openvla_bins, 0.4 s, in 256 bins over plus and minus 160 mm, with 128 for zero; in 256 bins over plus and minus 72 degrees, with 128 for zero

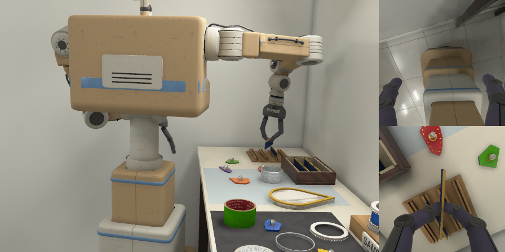R 329 55 1611, -12 97 23, -88 -21 42, 0, tips 0 -6 145, 0 6 146. L -138 96 1645, -2 98 20, 98 6 -20, 126, tips 0 75 146, 0 -74 147. Base. Camera 463, 2 -98 -20

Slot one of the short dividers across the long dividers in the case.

177 142 66 125 189 142 0 128 128 128 128 128 128 128 128 128 128 128 128 255 128 128 128 128 128 128 128 128 128
